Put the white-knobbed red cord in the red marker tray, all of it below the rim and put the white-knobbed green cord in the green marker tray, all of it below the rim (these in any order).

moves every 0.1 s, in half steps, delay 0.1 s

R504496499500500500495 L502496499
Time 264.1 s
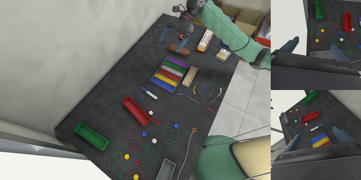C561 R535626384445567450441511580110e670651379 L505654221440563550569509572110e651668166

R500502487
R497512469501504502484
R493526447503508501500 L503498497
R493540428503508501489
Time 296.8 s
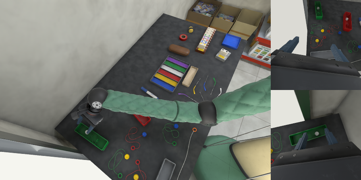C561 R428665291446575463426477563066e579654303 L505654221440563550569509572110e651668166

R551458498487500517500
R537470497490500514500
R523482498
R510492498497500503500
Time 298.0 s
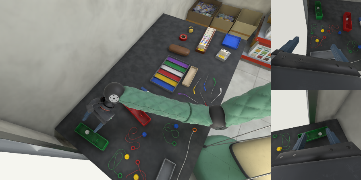C561 R438657291437564456429474565067e592661301 L505654221440563550569509572110e651668166

R503496497
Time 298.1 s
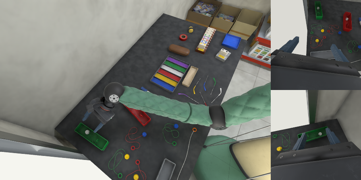C561 R438657291437564456429474565067e592661301 L505654221440563550569509572110e651668166

done
